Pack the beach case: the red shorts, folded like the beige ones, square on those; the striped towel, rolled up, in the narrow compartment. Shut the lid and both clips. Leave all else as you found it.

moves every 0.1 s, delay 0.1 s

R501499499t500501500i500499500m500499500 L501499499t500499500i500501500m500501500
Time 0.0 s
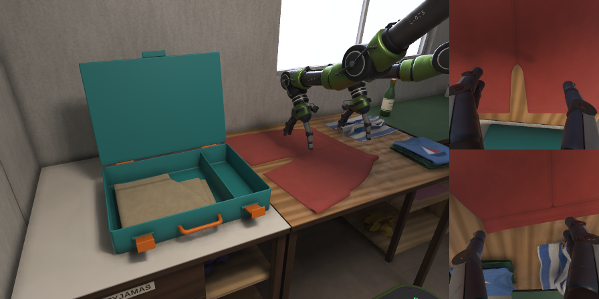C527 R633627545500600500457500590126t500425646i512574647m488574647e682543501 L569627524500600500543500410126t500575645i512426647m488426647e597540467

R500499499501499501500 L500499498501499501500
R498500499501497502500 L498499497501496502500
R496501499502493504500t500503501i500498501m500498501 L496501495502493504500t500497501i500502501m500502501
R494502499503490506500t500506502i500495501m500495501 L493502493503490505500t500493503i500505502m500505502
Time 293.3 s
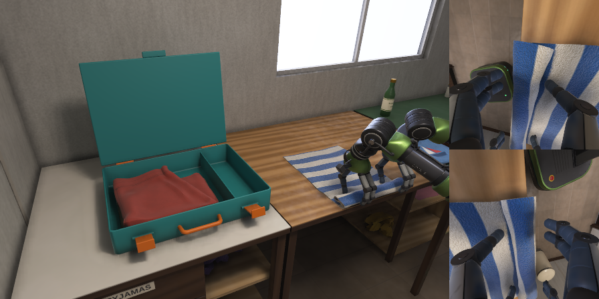C527 R641645470506599485539484409066t500458645i512541647m488541646e729603453 L602645453506599486461516591069t500543645i512457647m488457647e671614397

R503507495518500508500i500501500m500501500 L503507495518500508500t500501500
R502507497517500507500 L503507497516500507500
R501507500515500506500t500502500i500499500m500499500 L501507500514500506500t500498500i500501500m500501500
R501508501514500506500 L501508501513500506500
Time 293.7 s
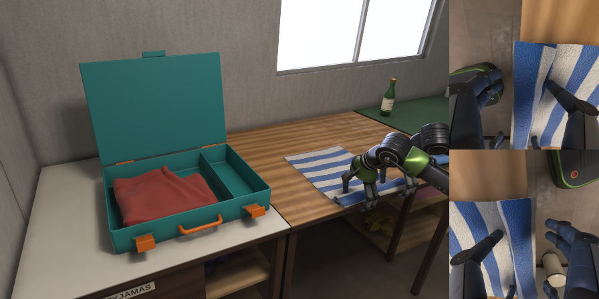C527 R642648469497600507540507408068t500457645i512542647m488543646e735608447 L603648452497600506461493592071t500545645i512457647m488457647e680618388

R501507501513500506500t500501500 L501507501512500505500
R501506500511500505500t500501500i500499500m500498500 L501505500511500505500t500499500i500501500m500501500
R501503500508500504500t500504500i500497500m500497500 L501502500508500503500t500497500i500503500m500503500
R501502500505500502500t500502500i500499500m500499500 L501501500505500502500t500498500i500501500m500501500
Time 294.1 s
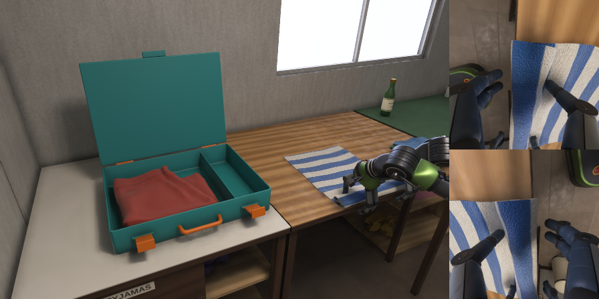C527 R641650469491597521539523411065t500459645i512541647m488541646e739610444 L603650453491597521462477590068t500543645i512457647m488457647e686620383

R501501500503500501500i500499500 L501500501503500501500i500501500
R502500500502500501500m500499500 L501500500502500501500
R502500500502500501500t500501500i500499500 L501499500502500501500t500499500i500501500m500501500
Rt500503500i500497500m500497500 Lt500497501i500503500m500503500
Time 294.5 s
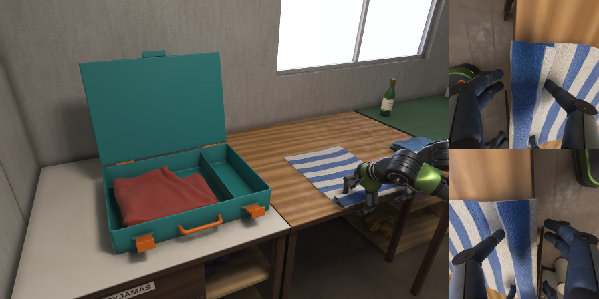C527 R641650469489596526538528412063t500460645i512540647m488540646e740611443 L602650453490596525462473588065t500541645i512459647m488459647e688621381

R501499500501500501500t500505500i500495500m500495500 L502499499501500501500t500495501i500505500m500505500
R501499499501500501500i500495500 L501499499501500501500t500495500i500505500m500505500
R501499499502500501500t500505500i500495500m500495500 L501500499502500501500t500495500i500505500m500505500
Rt500505500i500495500m500495500 Lt500495500i500505500m500505500
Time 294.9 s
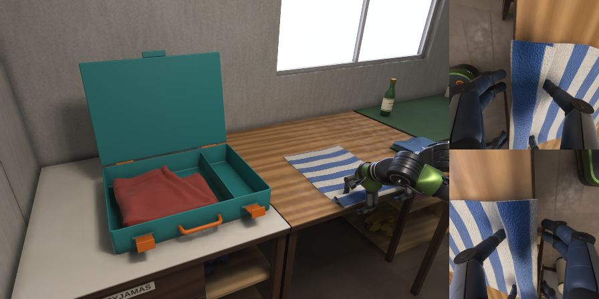C527 R642650469488595527538530412055t500463645i512535647m488536646e741611443 L602650453489596526462471588057t500537646i512463647m488463647e689621381

R501500500502500501500t500505500i500495500m500495500 L502500500502500501500t500495500i500505500m500505500
R501500499502500501500t500505500i500495500m500495500 L502499499t500495500i500505500m500505500
R502500499502500501500t500505500i500495500m500495500 L502499499502500501500t500495500i500505500m500505500
R502499498502500501500t500505500i500496500m500496500 L502499498502500501500t500498500i500501500m500501500
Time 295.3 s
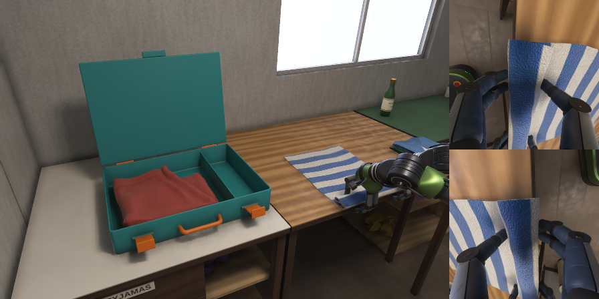C527 R641650469487595530538533413045t500467645i512530647m488530646e741611443 L603650453488595528462469587047t500533646i512469647m488469647e690621380

R502500498503500501500t500505500i500495500m500496500 L502500498502500501500t500498500i500501500m500501500
R502500497503500501500t500505500i500497500m500496500 L502500497502500501500m500501500
R503500497t500502500i500499500m500500501 L502499497502500501500i500501500
R503500497502500501500i500499500m500500501 L502499497502500501500t500496500i500503500m500504500
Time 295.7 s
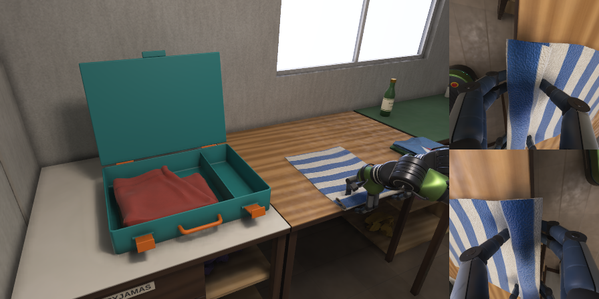C527 R642650469486593533537536414037t500471646i512525647m488525646e742612442 L603650452487594531463466586044t500532646i512470647m488470647e691621379

Rt500504500i500499500m500498500 Lt500498500i500501500m500501500
Rt500502500m500498500 Lt500498500i500501500m500501500
Ri500499500 Lt500498500i500501500m500502500
Rm500499500
Rt500502500
Ri500499500 Lt500498500i500501500
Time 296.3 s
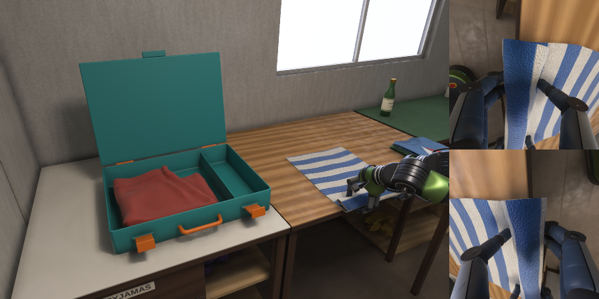C527 R642650468485593534537537415035t500472646i512524647m488524647e743612441 L603650452486594532463465586039t500529646i512472647m488474647e692621378

R501499500499500500500m500499500 L501499500t500497499
R501498501498500499500 L501498501498500499500i500501500m500501500
R500497502496500499500 L501497502497500499500
R500496503495500498500i500501500m500501500 L500495502495500498500t500499500m500500499
R500495503494500497500t500500499i500503500m500503500 L500494502495500498500t500501500i500499500m500498500
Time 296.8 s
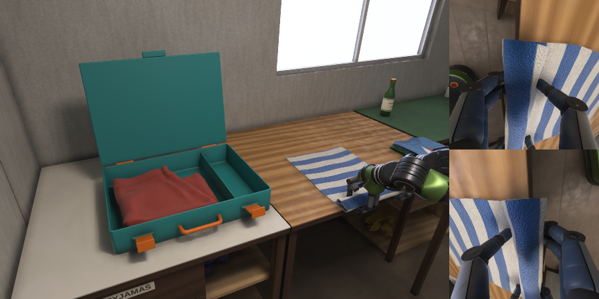C527 R642650468486593533537536414033t500473646i512523647m488523647e742612442 L603650452487594531463466587036t500527645i512473647m488475647e691621379

R500494503493500497500t500499500 L500494503494500498500t500502500
R500494503492500497500t500499500 L500494503493500497500t500501500
R499494503491500497500 L500494503491500496500
R499494503489500496500t500501500i500499500m500499500 L500494503490500495500t500499500i500501500m500501500
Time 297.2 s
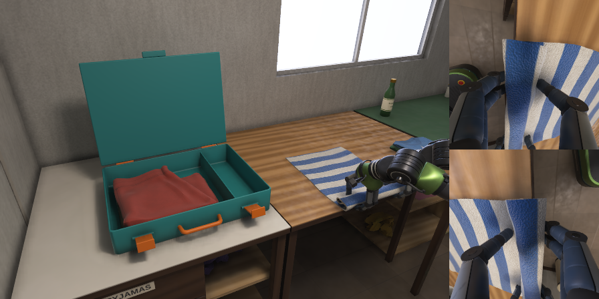C527 R642649469489596525538527412036t500473646i512526647m488526647e740611443 L603648453489596524462474589038t500528645i512473647m488473647e688621381

R500494503488500495500 L500495503488500495500
R500495503487500494500 L500495502487500495500
R500495502487500494500t500501500m500498500 L501495502487500495500m500501500
R500496502486500494500t500501500i500499500 L501495502487500495500t500499500i500501500
